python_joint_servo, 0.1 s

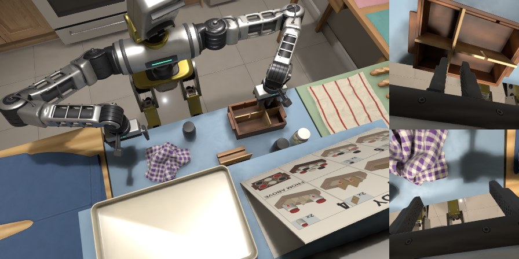R joints 118 55 -102 128 -71 89 -109, 327 -188 981, 0 0 -100, 0 -100 0, 110. L joints 95 90 -86 129 95 -97 39, 305 355 935, 0 0 -100, 0 -100 0, 22. Torso joints 350. Base. Camera 713 -22 1849, -38 7 -92, 28 96 -4
right.servo_j([2.066, 0.959, -1.788, 2.238, -1.232, 1.550, -1.896])
right.gripper.move(0.110)
left.servo_j([1.660, 1.571, -1.507, 2.248, 1.664, -1.687, 0.679])
left.gripper.move(0.022)
torso.move(0.350)
base.move(0.000, 0.000, 0.000)

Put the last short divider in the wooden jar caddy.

left.servo_j([1.658, 1.503, -1.495, 2.224, 1.678, -1.688, 0.846])
